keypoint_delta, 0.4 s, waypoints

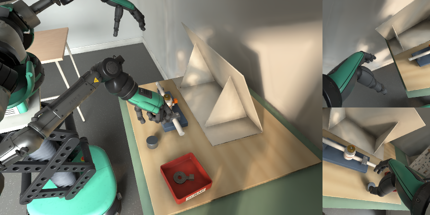R -46 431 420, -1 100 -1, 100 1 6, 50, tips 15 15 124, 24 79 126, 6 80 125, -10 40 65, -21 39 59. L -140 272 766, 0 100 0, -89 0 -46, 96, tips 15 12 123, 21 -106 124, 4 -106 125, -13 -107 122, -28 -104 102. Camera 533, -3 67 74, 100 5 0

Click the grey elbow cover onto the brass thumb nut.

R491541472508500485493499517t500500500i500500500m500501500r500500500l500500500 L501500500499500501499500501
